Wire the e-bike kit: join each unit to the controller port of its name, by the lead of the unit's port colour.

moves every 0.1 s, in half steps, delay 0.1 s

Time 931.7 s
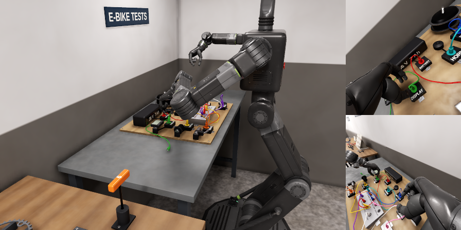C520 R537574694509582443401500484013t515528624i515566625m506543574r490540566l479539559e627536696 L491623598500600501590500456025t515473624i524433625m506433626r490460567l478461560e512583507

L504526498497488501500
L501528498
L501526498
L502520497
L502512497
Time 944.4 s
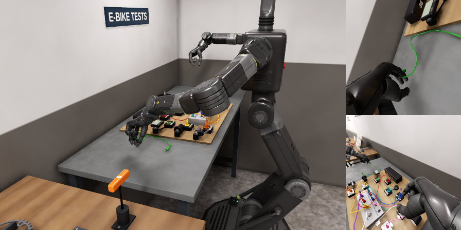C520 R537574694509582443401500484013t515528624i515566625m506543574r490540566l479539559e627536696 L456629516473594479563500422015t515468624i524437626m506439625r490460566l479461559e529557448

Li499500500
hold
hold
Li500501499
L503502499504494498500
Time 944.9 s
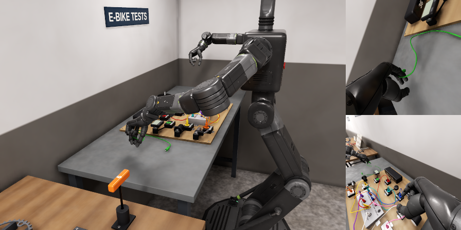C520 R537574694509582443401500484013t515528624i515566625m506543574r490540566l479539559e627536696 L456629516473594479563500422015t515468624i524438626m506439625r490460566l479461559e529557448

L506506499506484494500
L510510499508472491500m500500501
L513512499512462489500e497508505
L514512497515456488500
L515514495518450488500i500500501
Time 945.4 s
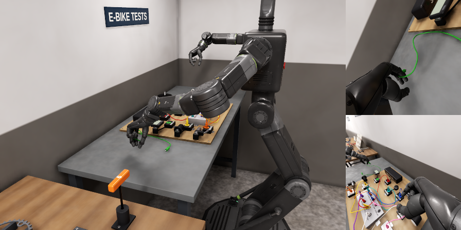C520 R537574694509582443401500484013t515528624i515566625m506543574r490540566l479539559e627536696 L459631516485597482580501439014t515468624i524439625m506438626r490460566l479461559e529559449

L517518496519446489500m500500499
L517524496521446490500
L518526495520450491500
L517530492518456495500i499500500
L513528494514464497500
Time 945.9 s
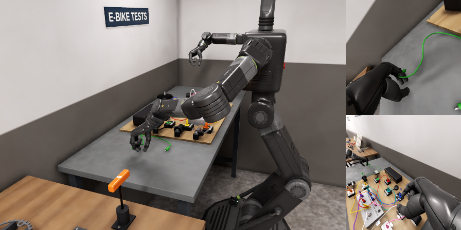C520 R537574694509582443401500484013t515528624i515566625m506543574r490540566l479539559e627536696 L463637515499600494597500478014t515468624i524438626m506439625r490460566l479461559e531564450

L510526495513474499500
L505516496508482498500i500500499
hold
hold
L501498498
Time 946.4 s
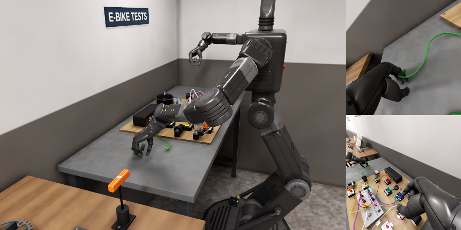C520 R537574694509582443401500484013t515528624i515566625m506543574r490540566l479539559e627536696 L465641515500600500600500491015t515468624i523439625m506438625r490460566l479461559e532566451

hold
hold
Li500499501
Lt500505501i500493502m500503499
Lt500518502i499480503m499512487
Lt500533501i497467501m499519468
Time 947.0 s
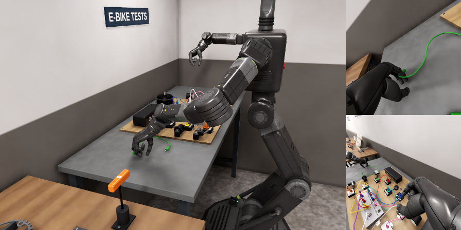C520 R537574694509582443401500484013t515528624i515566625m506543574r490540566l479539559e627536696 L465641515500600500600500491019t515471625i523435626m506439625r490460566l479461559e532566450

Lt500537498i493464497m500514458
Lt500527496i494475495m501504467
Li495488497m501500483
Lm501501492
hold
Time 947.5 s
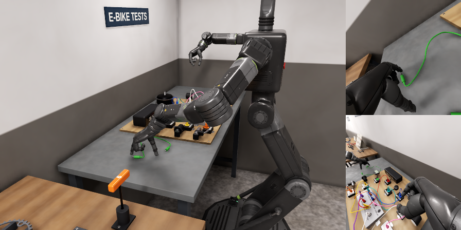C520 R537574694509582443401500484013t515528624i515566625m506543574r490540566l479539559e627536696 L465641515500600500600500491071t515511623i516394624m506456577r490460566l479461559e532566450

Lm500500498
hold
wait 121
L501482498499506502500t500491502i499503501
L500466500496514502500t500485502i499509501
L498458499494526501500t500483501i500512501
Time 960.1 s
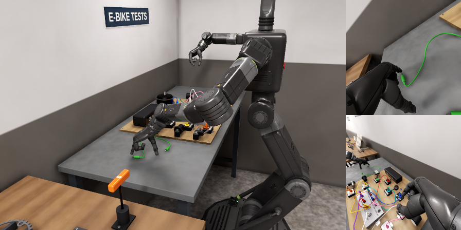C520 R537574694509582443401500484013t515528624i515566625m506543574r490540566l479539559e627536696 L465638515499600499599501487061t515504624i515400625m506456574r490460566l479461559e532564449

L496466500494538501500t500488500i500512500
L495476497496550500500t500489500i500510500
L494484498497558501500t500487500i500511500
L491488496497560501500t500486500i500511500
L491492496499560502500t500489500i500511500
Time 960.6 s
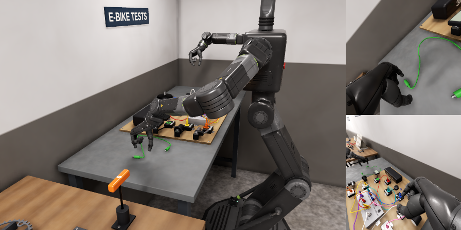C520 R537574693509582443401500484013t515528624i515566625m506543574r490540566l479539559e627536696 L463633515498600496586500449030t515483624i515419626m506456574r490460566l479461559e532557447

L491494496499562502500t500491500i500512500
L491494496498562503500t500492500i500513500
L492494497497562505500t500498499i500505499
L494496498496562507500t501487497i502514497m500500498r500500498l500500498
L496496500495562511500t500498500i500503500m500501500r499500500l500500501
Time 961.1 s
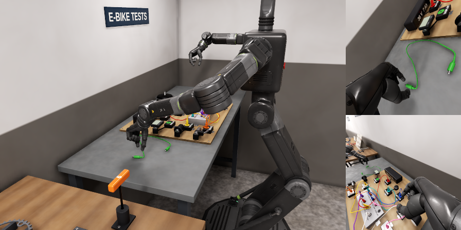C520 R537574693509582443401500484013t515528624i515566625m506543574r490540566l479539559e627536696 L461632514493600495550500414011t515472624i516435625m506456574r490460566l479461559e530555447

L496498500494558517500t501493498i501508498m500500499r500500499l500500499
L499500497493554526500t500504501i499496501m500500501r500500501l500500501
L502504497493550533500t500503501i499497501
L505506496495546542500e516494486
L505506496497542546500
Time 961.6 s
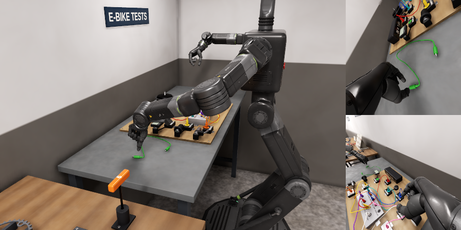C520 R537574694509582443401500484013t515528624i515566625m506543574r490540566l479539559e627536696 L459632514469595498508501400010t515471624i515435625m506457574r490460566l479461559e530556447

L505506496500534545500
L507508497500528540500
L505506496502520534500
L504506498503516528500
hold
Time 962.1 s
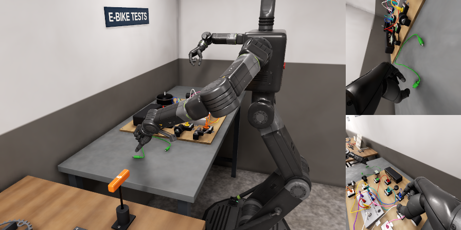C520 R537574693509582443401500484013t515528624i515566625m506543574r490540566l479539559e627536696 L459633513441580508487500401010t515472624i515435626m506457574r490460566l479461559e536557444

L502500501500504507500
L500498500
hold
hold
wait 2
L503518499505502515500
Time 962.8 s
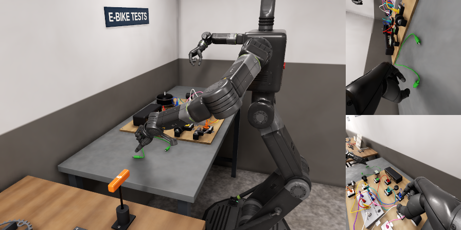C520 R537574693509582443401500484013t515528624i515566625m506543574r490540566l479539559e627536696 L460633514439578509485500401010t515472624i515435626m506457574r490460566l479461559e536557443

L504538500508502531500
L511554498510500540500
L506548494510500540500
L505538492506500528500
L503528492
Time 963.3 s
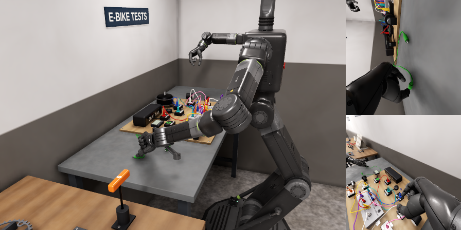C520 R537574693509582443401499484013t515528624i515566625m506543574r490540566l479539559e627536696 L460642514422560515484503401010t515472624i515435626m506457574r490460566l479461559e550577446

L499512497500498504500
hold
hold
hold
Lt501495500i500506500
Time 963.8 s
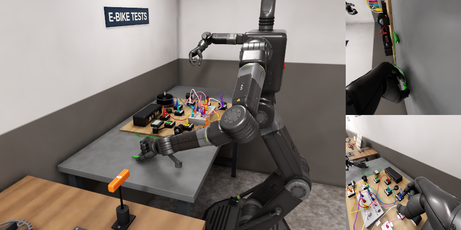C520 R537574693509582443401499484013t515528624i515566625m506543574r490540566l479539559e627536696 L460644513419557514485503401010t514471624i515435626m506457574r490460566l479461559e552580447

L498498499
Li501506500
Lt501495500i501507499e503506502
Li501507500
Lt501496499i501506498
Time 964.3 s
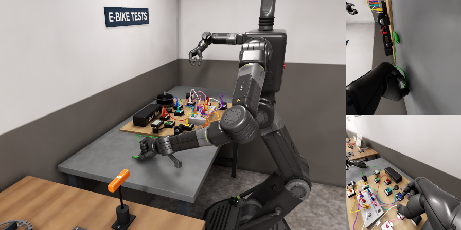C520 R537574693509582443401500484013t515528624i515566625m506543574r490540566l479539559e627536696 L460644513420558514484503401002t514467625i516442626m506457574r490460566l479461559e552580447

Lt502485494i503516493m500500498r500500498l500500498
Lt503474489i505525487m500500497r500500497
Lt502480493i503518492m500500497l501500497
Lt502487496i502512495m500500497r500500497
Lm500500497r500500497l501499498e503506502
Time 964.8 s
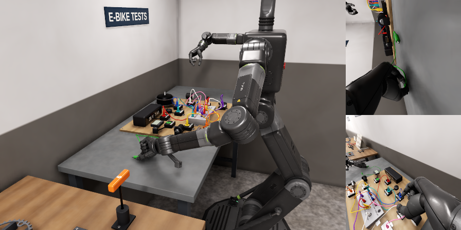C520 R537574693509582443401499484013t515528624i515566625m506543574r490540566l479539559e627536696 L460644513420558514484503401001t514466624i516444625m506456571r490460563l479461556e552580447

Lm500500497r500500497l501499498
Lm500500497r500500497l500500498
Lm500500497l500500498e507508504
Lm500500497r500499497l500500498
hold
